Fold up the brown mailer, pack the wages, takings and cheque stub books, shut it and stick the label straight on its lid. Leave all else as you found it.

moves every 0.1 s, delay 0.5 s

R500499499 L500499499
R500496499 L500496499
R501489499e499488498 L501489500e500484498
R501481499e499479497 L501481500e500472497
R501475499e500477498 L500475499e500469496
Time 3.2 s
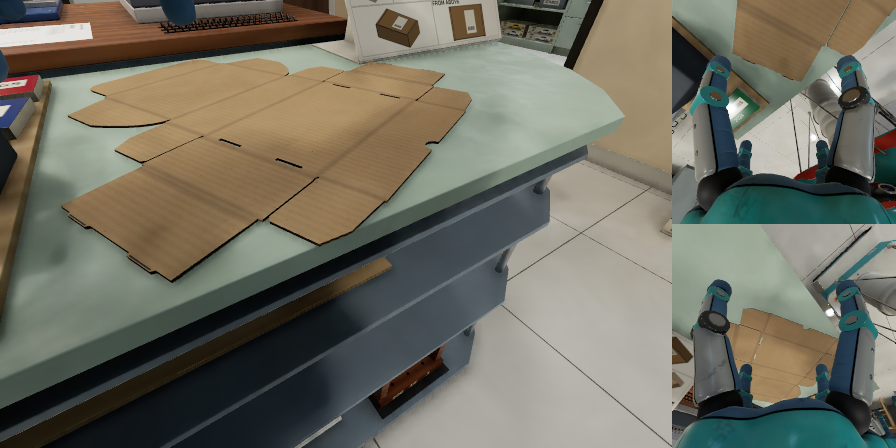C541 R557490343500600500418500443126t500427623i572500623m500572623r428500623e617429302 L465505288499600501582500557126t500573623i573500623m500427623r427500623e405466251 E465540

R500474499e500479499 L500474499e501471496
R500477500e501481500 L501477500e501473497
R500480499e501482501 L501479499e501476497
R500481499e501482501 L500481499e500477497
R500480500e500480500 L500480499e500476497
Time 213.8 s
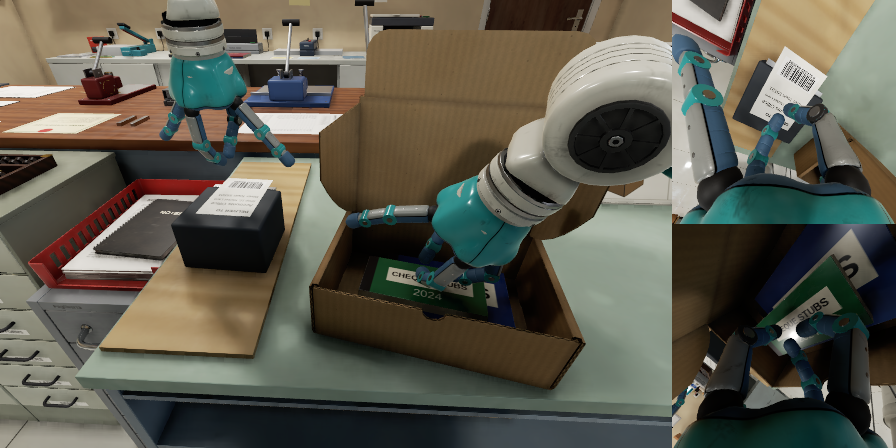C533 R525557318467586539463526411009t500488623i526500613m500510622r404500608e604508257 L462535357501598520535481592003t500508623i593500611m500492623r403500608e398480310 E517533

Ri501500501
Ri501500501 L501498499
R500491500503508509500i501500501 L521480504502502499500
R501480502508518522500i501500501 L550456510506505498500
R504484503509520526500i501500501 L562455504506505499500
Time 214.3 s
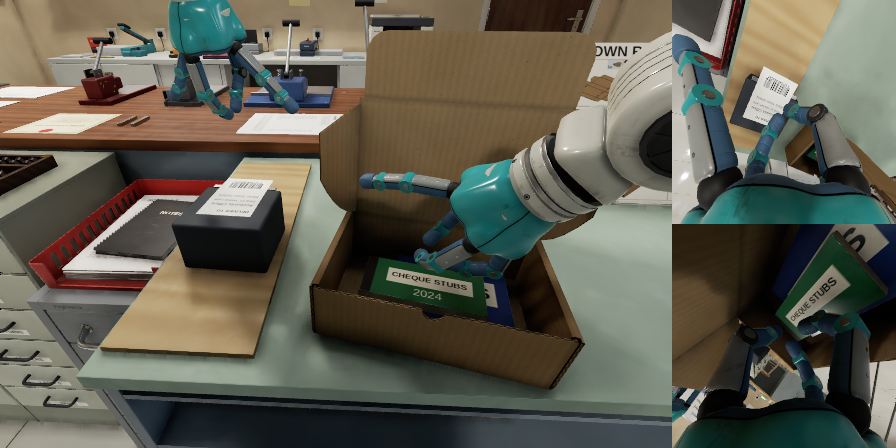C533 R525554318459579546450524417010t500489623i528500615m500512623r404500608e607512252 L464527362506597522538477589003t500508623i593500611m500492623r403500608e400477311 E517533

R504496506507517523500i501500501 L556474494504502500500
R503504515506514519500i501500501 L549489488502501500500
R507506524505512516500i501500501e486520486 L547495483
R507504519504508510500i501500501 L532496479501500500500
R503501508i501500501 L508496478
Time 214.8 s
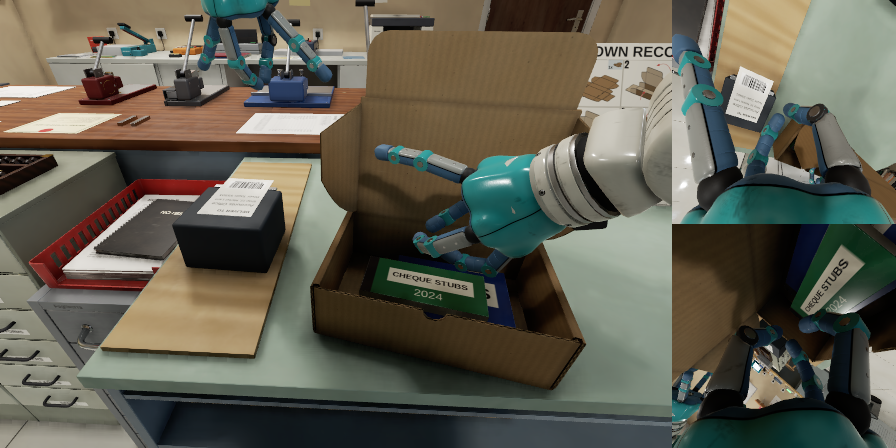C533 R525548319452562562430514430010t500489623i530500617m500512623r404500608e607522242 L482513365509596528542471586003t500508623i593500611m500492623r403500608e413472316 E517533

Ri501500501 L493496477500498501500
Ri501500501 L491497476500497502500
Ri501500501 L493499477500497502500r499500499
Ri501500501 L492499477500496502500
R499499499i501500501 L492500476500495503500
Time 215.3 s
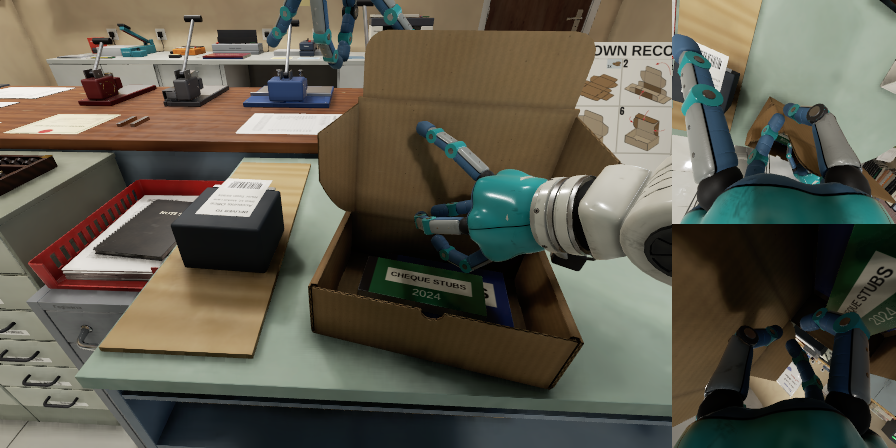C533 R527550328451545574417500445010t500489623i532500618m500512623r404500608e602532234 L501510356509595530543469585003t500508623i593500611m500492623r403500608e428470318 E517533

Ri501500501 L493502476500494504500r499500499
Ri501500501 L494505476500494505500
Ri502500501 L494508476499495505500r498500498e503499500
L494512477499495505500e504494500
Ri502500501 L495516479499495506500e507492501
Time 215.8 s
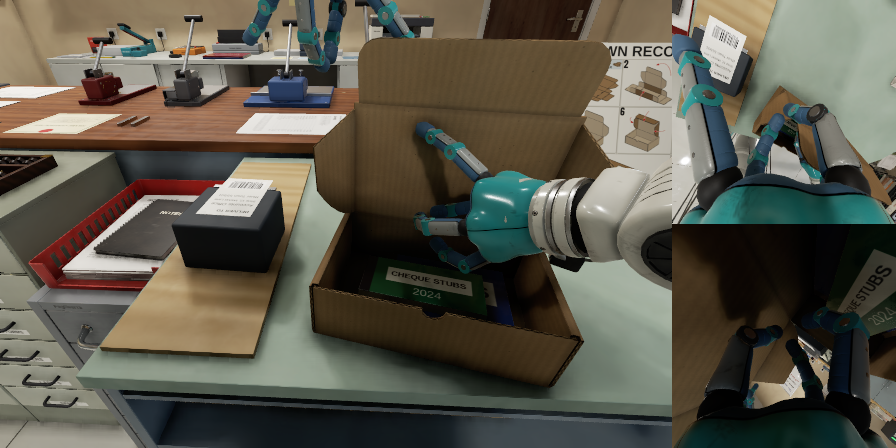C533 R527550327451545574417501444010t500489623i534500620m500512623r404500608e602532234 L496510343501595531535470589003t500508623i593500611m500492623r405500609e425470318 E517533

Rr499500499e501501504 L497519483499495507500e512493501
L499521487499494508500e515495501
Ri502500501e500496501 L500515492499496506500e514496500
L500509496499499504500r502500502
hold
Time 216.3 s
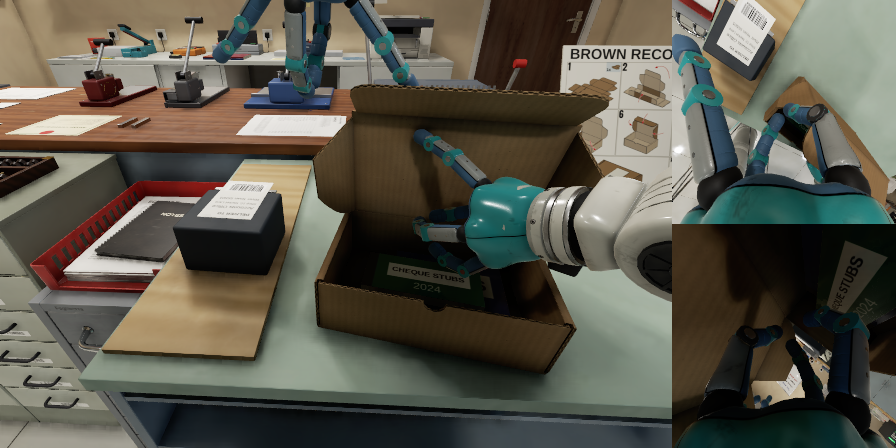C533 R527550328451545575417502444010t500489623i536500621m500512623r406500610e602532234 L494514333491595531525472593003t500508623i593500611m500492623r402500607e426467319 E517533

Ri502500501 L499503498r503500503
Lr504500504
Lr505500504
Lr506500505
Lr506500505
